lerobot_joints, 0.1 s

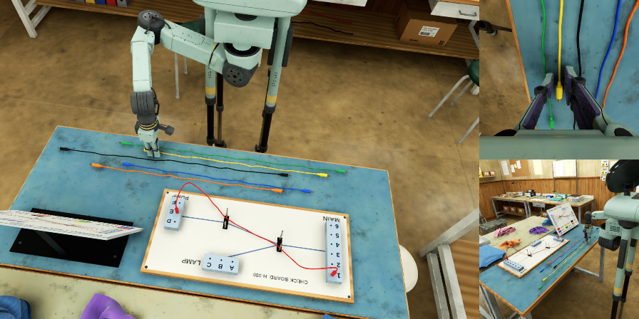R joints 105 103 -88 123 -78 85 -73, 522 -273 818, 0 0 -100, 100 0 0, 19. Torso joints 589. Base. Camera 1247 90 1860, -58 -3 -82, -14 99 5
{"j1.pos": 105.0, "j2.pos": 102.7, "j3.pos": -87.6, "j4.pos": 122.9, "j5.pos": -78.2, "j6.pos": 85.1, "j7.pos": -72.5, "grip.pos": 16, "t1.pos": 588.6, "forward.pos": 0.0, "left.pos": 0.0, "turn_left.pos": 0.0}

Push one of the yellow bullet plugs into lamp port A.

{"j1.pos": 104.4, "j2.pos": 104.7, "j3.pos": -88.5, "j4.pos": 123.9, "j5.pos": -81.8, "j6.pos": 85.0, "j7.pos": -70.8, "grip.pos": 16, "t1.pos": 588.6, "forward.pos": 0.0, "left.pos": 0.0, "turn_left.pos": 0.0}
